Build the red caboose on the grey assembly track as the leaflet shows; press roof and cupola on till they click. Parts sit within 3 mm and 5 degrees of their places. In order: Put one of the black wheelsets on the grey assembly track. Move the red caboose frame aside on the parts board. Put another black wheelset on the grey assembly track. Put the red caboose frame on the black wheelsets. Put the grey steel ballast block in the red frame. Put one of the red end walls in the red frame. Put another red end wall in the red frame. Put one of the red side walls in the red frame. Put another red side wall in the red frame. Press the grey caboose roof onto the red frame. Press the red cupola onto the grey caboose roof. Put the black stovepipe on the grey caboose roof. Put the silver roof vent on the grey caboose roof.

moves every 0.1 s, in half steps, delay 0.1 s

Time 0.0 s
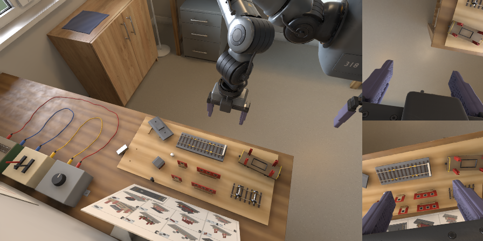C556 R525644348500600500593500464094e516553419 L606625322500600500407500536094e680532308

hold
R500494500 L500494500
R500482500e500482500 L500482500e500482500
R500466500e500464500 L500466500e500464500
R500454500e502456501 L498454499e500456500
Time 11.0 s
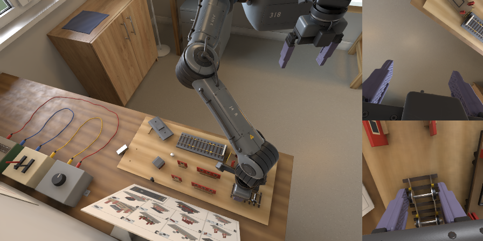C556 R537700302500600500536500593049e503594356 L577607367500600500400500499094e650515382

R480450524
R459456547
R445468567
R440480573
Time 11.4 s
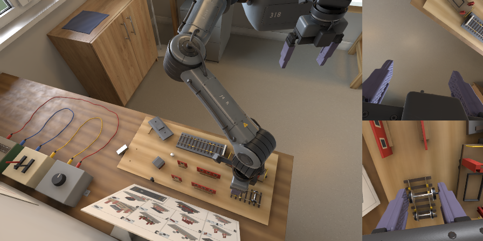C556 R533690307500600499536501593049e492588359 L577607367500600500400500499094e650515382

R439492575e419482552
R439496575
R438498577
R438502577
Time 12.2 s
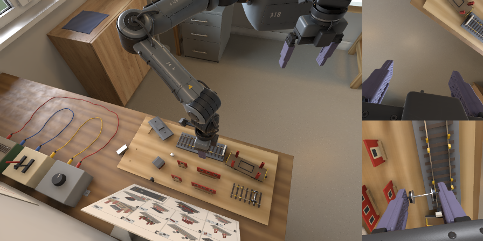C556 R506688341500600499536501593049e459584386 L577607367500600500400500499094e650515382

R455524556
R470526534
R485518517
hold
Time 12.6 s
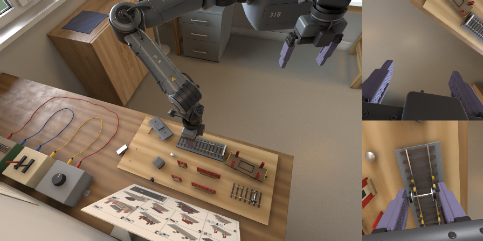C556 R496693354500600500536500593049e452586399 L577607367500600500400500499094e650515382

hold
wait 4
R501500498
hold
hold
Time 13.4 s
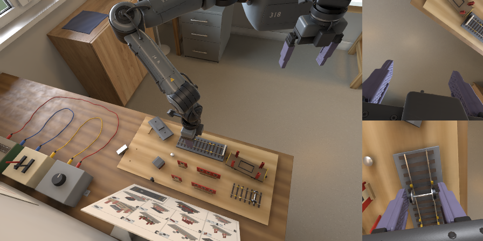C556 R495694354500600500536500593049e452586400 L577607367500600500400500499094e650515382

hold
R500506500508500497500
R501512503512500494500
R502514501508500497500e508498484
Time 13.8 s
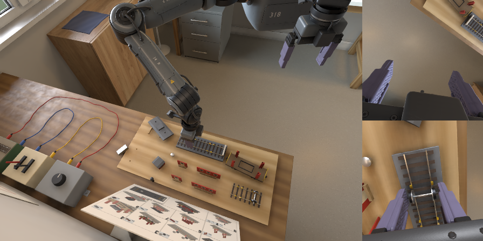C556 R496695354502600503536496593049e452586398 L577607367500600500400500499094e650515382

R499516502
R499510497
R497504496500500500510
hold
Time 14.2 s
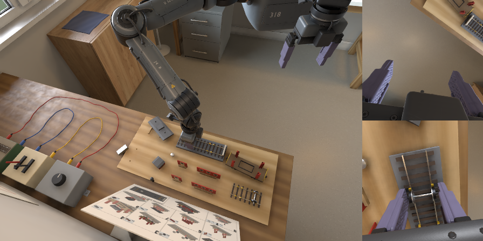C556 R496697354502600506536494593049e454586396 L577607367500600500400500499094e650515382

hold
hold
R501500498
hold
hold
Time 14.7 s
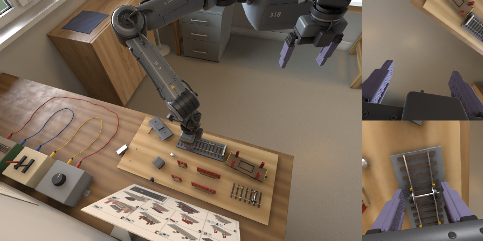C556 R495697354502600506536494593059e454587396 L577607367500600500400500499094e650515382

hold
R504476495
R514456485
R536458462498500499500
R560470440498500499505
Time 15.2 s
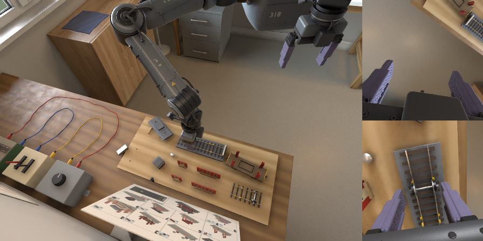C556 R497692352502600506536494593059e454585395 L577607367500600500400500499094e650515382

R571478428499500502500
R574486425499500502500e560496422
R573492427497500501500e564496427
R571496428e568502433
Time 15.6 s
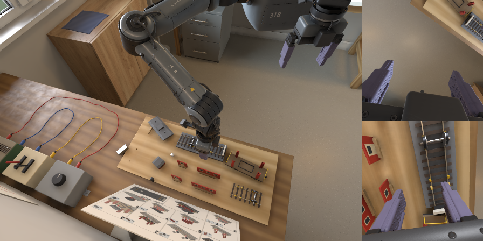C556 R511687337502600504536495593063e464584380 L577607367500600500400500499094e650515383

R571498426497500501500e576500435
R574502425e580506441
R573504427497500501500e585508443
R571506428
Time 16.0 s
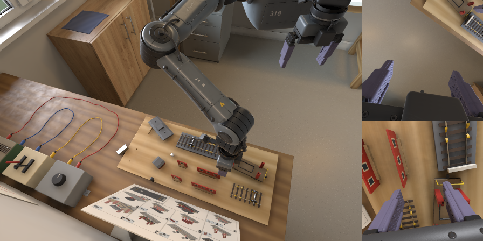C556 R527687320501600503536497593064e481585365 L577607367500600500400500499094e650514382

R571510426497500501500
R570516429495500502500
R563526439
R549534453
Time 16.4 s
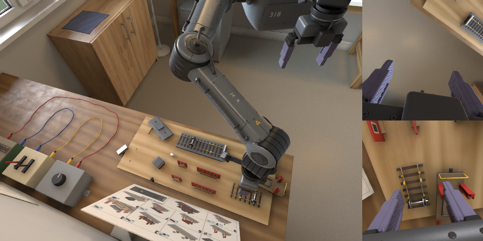C556 R543687304501600502536498593064e502587355 L577607367500600500400500499094e650515382

R530542475
R514546494
R505546503
R504546506493502505500
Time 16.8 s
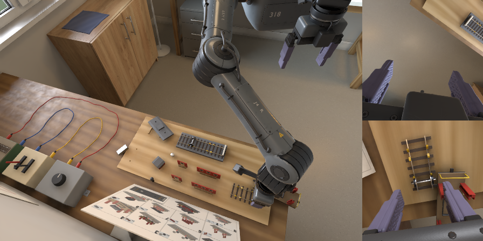C556 R550687295503600503536496593064e515589352 L577607367500600500400500499094e650515382

hold
hold
R505536509
R505526509
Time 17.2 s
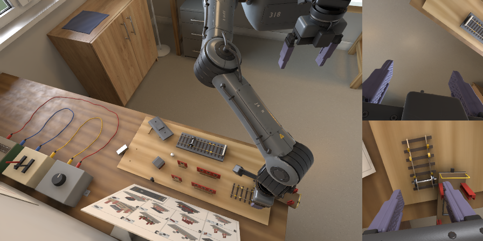C556 R550687295503600504536495593064e516589352 L577607367500600500400500499094e650515382

R503518508
R501508503
R500504500
R497500501
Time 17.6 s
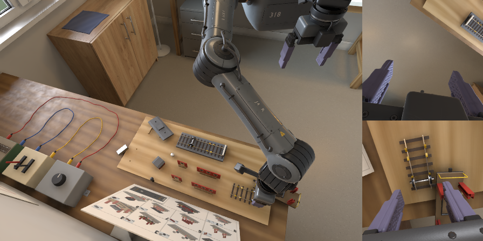C556 R551687296502600503536497593064e515589352 L577607367500600500400500499094e650515382

R496498500
R496494500
R498488499
R498484499
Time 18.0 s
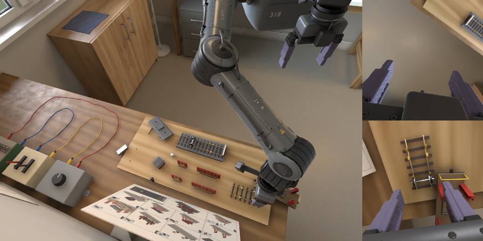C556 R551686296500600501536499593064e513588352 L577607367500600500400500499094e650515382

R500484500
R500488500
R500494500
hold
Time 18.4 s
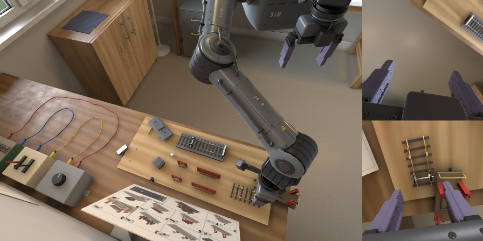C556 R551683296500600500537500593064e512586352 L577607367500600500400500499094e650515382

hold
R522496504501506503504
R549492508504510506500e554484493
R574492513505514509500e584484487
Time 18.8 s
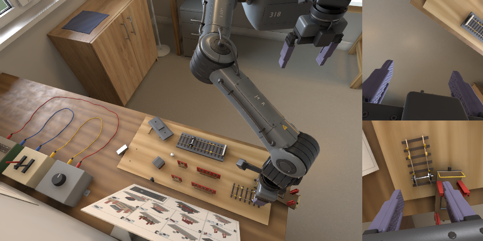C556 R552682297499600501538500592064e514586352 L577607367500600500400500499094e650515382

R580496514506518512500e597504496
R568512515504516511500e591518500
R551522514503512508500e573522506
R526520506
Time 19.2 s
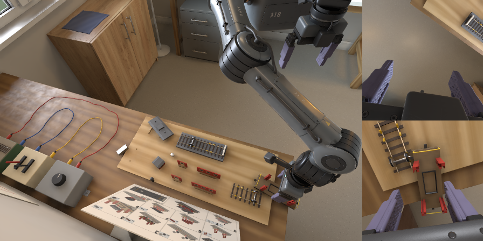C556 R568682299492600505549500587068e533586351 L578607367500600500400500499094e650515382

R508516502
R500508500
R500504500502500501500
hold
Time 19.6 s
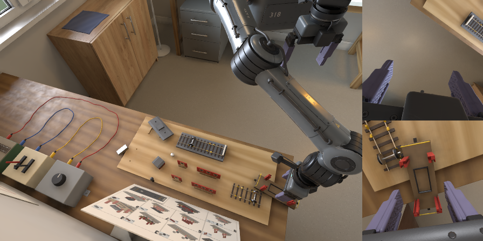C556 R572685300491599506551500586068e539588352 L577607367500600500400500499094e650515382

R502500501500500500500
hold
R498500499
R500504500
